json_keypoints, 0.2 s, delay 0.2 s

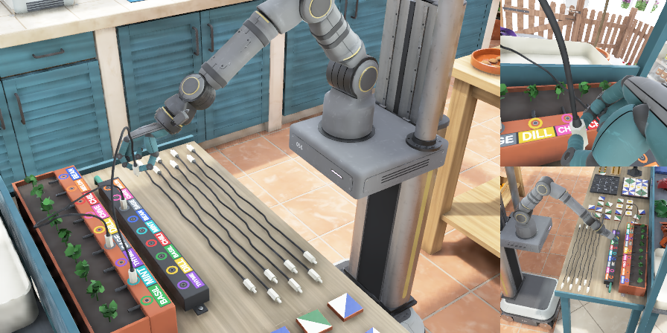R 643 -3 179, 40 37 -84, 76 -64 8, 4, tips 15 25 91, 16 46 92, 5 37 53. Base. Camera 954 982 841, -44 -72 -54, -85 52 0
{"arm": {"points": [594.6, -46.9, 279.5, 633.7, 5.0, 177.9, 652.2, -10.6, 179.9], "thumb": [14.7, 24.8, 91.2], "index": [15.6, 46.1, 91.8], "middle": [5.3, 37.3, 53.0]}, "base": [0.0, 0.0, 0.000]}

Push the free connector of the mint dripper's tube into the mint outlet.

{"arm": {"points": [593.9, -37.8, 232.6, 647.8, 28.1, 147.4, 662.2, 14.3, 148.3], "thumb": [14.4, 29.8, 88.1], "index": [17.1, 38.4, 87.3], "middle": [5.3, 36.8, 53.6]}}
